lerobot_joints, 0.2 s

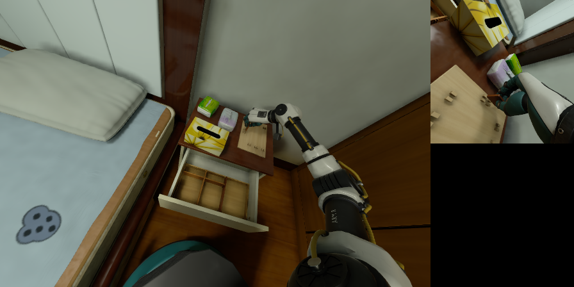R joints 34 68 79 90 -55 -69, 579 -595 249, 26 -27 -93, 71 70 0, 1, tips 15 39 125, 24 55 125, 6 54 126, -10 41 61, -21 40 55. Torso joints 20. Base. Head -33 31. Camera 299 -54 766, 37 -47 -80, -48 -84 26
{"j1.pos": 34.4, "j2.pos": 67.8, "j3.pos": 79.3, "j4.pos": 89.8, "j5.pos": -54.7, "j6.pos": -69.3, "grip.pos": 1, "thumb_x.pos": 15.4, "thumb_y.pos": 38.7, "thumb_z.pos": 124.5, "index_x.pos": 23.7, "index_y.pos": 54.7, "index_z.pos": 125.3, "middle_x.pos": 6.0, "middle_y.pos": 54.0, "middle_z.pos": 125.8, "ring_x.pos": -9.7, "ring_y.pos": 40.6, "ring_z.pos": 60.8, "little_x.pos": -20.8, "little_y.pos": 39.9, "little_z.pos": 54.6, "t1.pos": 19.8, "forward.pos": 0.0, "left.pos": 0.0, "turn_left.pos": 0.0, "pan.pos": -33.4, "tilt.pos": 31.3}

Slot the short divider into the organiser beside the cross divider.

{"j1.pos": 33.4, "j2.pos": 71.3, "j3.pos": 81.2, "j4.pos": 92.3, "j5.pos": -54.3, "j6.pos": -67.3, "grip.pos": 0, "thumb_x.pos": 16.2, "thumb_y.pos": 49.2, "thumb_z.pos": 120.9, "index_x.pos": 22.6, "index_y.pos": 49.7, "index_z.pos": 123.6, "middle_x.pos": 5.5, "middle_y.pos": 48.7, "middle_z.pos": 122.7, "ring_x.pos": -9.7, "ring_y.pos": 40.7, "ring_z.pos": 58.6, "little_x.pos": -20.7, "little_y.pos": 39.9, "little_z.pos": 53.0, "t1.pos": 19.8, "forward.pos": 0.1, "left.pos": 0.1, "turn_left.pos": 0.0, "pan.pos": -33.4, "tilt.pos": 31.3}
